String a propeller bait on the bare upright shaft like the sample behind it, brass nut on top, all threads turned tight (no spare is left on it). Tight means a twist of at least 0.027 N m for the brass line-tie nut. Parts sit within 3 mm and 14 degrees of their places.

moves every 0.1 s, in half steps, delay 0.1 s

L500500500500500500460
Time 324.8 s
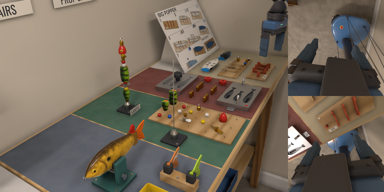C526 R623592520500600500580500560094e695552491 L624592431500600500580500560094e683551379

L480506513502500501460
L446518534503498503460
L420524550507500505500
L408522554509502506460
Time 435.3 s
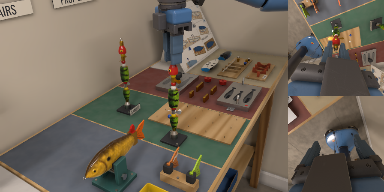C526 R642592494500600500580500560094e714552465 L515558417500600500447500585021e591517400

L500500500500390500500
L500500500500390500500
L500500500500390500500
L501498498502390501500
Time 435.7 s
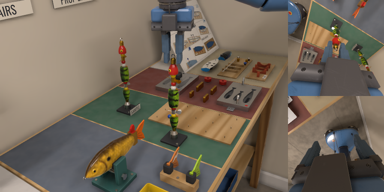C526 R642592494500600500580500560094e714552465 L515559418500600500400500508021e591517400

L501498498501390503500
L502500501500398500500
L502500501500436500500
L500498500500476500500
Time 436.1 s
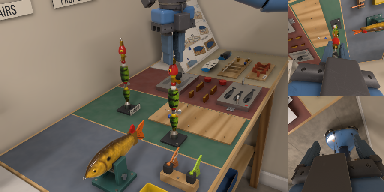C526 R642592494500600500580500560094e714552465 L515558417500600500423500437021e592518400

hold
L500498500500500500487
hold
hold
hold
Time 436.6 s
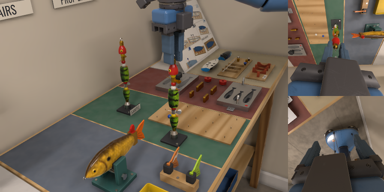C526 R642592494500600500580500560094e714552465 L515558417500600500426500433021e591517400

hold
hold
L500500500500508500500
L500500500500548500496
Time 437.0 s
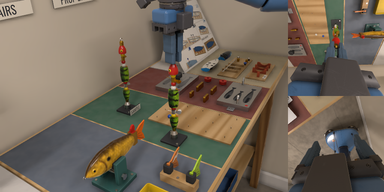C526 R642592494500600500580500560094e714552465 L516558418500600500426500433012e591517400

L500500500500588500500
L500500500500606500500
L500500500500610500500
L500500500500610500500
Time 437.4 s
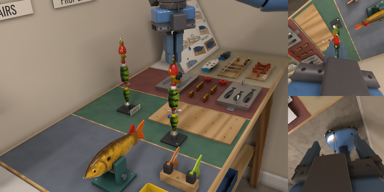C526 R642592494500600500580500560094e714552465 L516558418500600500400500492012e591517400

L500500500500610500500
L501500498500610500500
L501500498500610500500
L500500500500610500500
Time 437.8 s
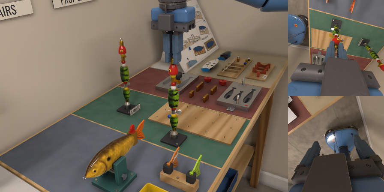C526 R642592494500600500580500560094e714552465 L515558418500600500421500561012e592517400

L500500500500610500500
L500500500500610500500
L501500498498610499500
L501500498498610499500
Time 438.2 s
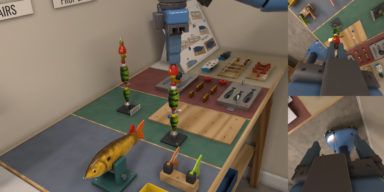C526 R642592494500600500580500560094e714552465 L515558418500600500491500600012e591517400

L500500500500610500500
L500500500500610500500
L501500498500610500500
L501500498500610500500
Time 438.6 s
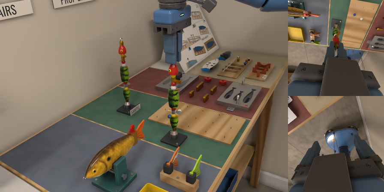C526 R642592494500600500580500560094e714552465 L515558418500600500575500566012e591517400

L501500498500610500500
L500500500500610500500
L500500500500610500500
L501498498500612500500
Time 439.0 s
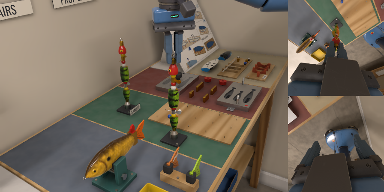C526 R642592494500600500580500560094e714552465 L516558418500600500599500489012e591517400

L501498498500612500500
L501498498500610500500
L500498500500610500500
L500498500500610500500
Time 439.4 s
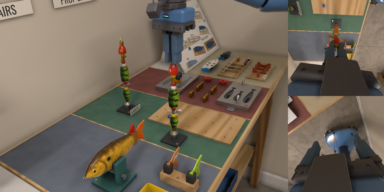C526 R642592494500600500580500560094e714552465 L516558418500600500558500419012e591517400

L501498498500602500510
L501498498500564500509
L501498498500522500500
hold
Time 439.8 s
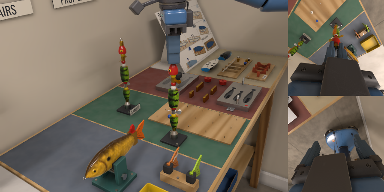C526 R642592494500600500580500560094e714552465 L516558418500600500504500400012e591517400

hold
L500500500500500500500
hold
hold
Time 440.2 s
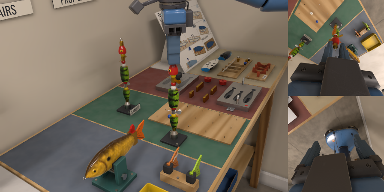C526 R642592494500600500580500560094e714552464 L515558417500600500502500400021e591517400

hold
hold
L502498501500454500500
L500498500500408500500
L501500498500392500500
